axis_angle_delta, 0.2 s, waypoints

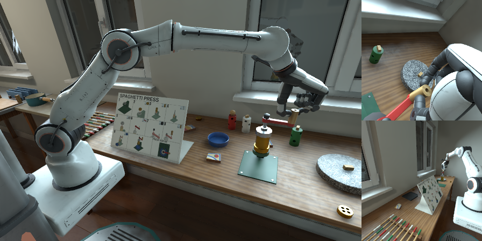R 477 -692 1065, 1 -2 -100, 56 -83 2, 8, tips 24 44 155, 26 83 157, 9 64 89, -14 61 80, -31 60 72. Base. Camera -248 -620 1397, 78 42 -46, 44 -89 -7

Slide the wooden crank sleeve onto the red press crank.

position: -0.9 -0.1 0.0; rotation: -0.29 -0.84 0.47 0.4; gripper: 0.0; thumb: 0.0 0.9 -0.3; index: 0.2 -1.1 -0.5; middle: 0.0 0.0 0.0; ring: 0.0 0.0 0.0; little: 0.1 -0.1 0.0
base: 0.0 0.0 0.0
